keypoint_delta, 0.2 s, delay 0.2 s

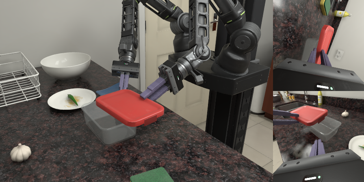R -65 427 896, -10 55 -83, -99 -12 3, 2. L 23 381 761, -76 41 -51, -31 -91 -27, 19. Camera 492, -1 42 91, 100 2 0

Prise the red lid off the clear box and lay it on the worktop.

R423468540552529513437525528 L550491466553534462540498457
